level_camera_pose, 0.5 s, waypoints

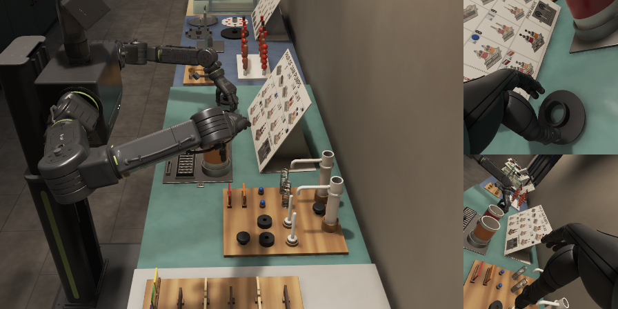R -9 619 913, 11 94 32, 30 -34 89, 81, tips 13 -10 103, 18 89 104, 3 90 105, -11 90 102, -24 88 86. L -31 906 1583, 0 100 0, -77 0 64, 58, tips 12 -4 105, 20 -74 106, 6 -74 105, -8 -34 55, -18 -33 50. Base. Camera 957, 0 58 81, 100 1 0
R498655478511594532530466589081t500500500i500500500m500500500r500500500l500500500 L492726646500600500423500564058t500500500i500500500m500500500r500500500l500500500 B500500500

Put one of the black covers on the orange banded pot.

L492733645501600500423500564041t500492500i500508500m500510500l501500499
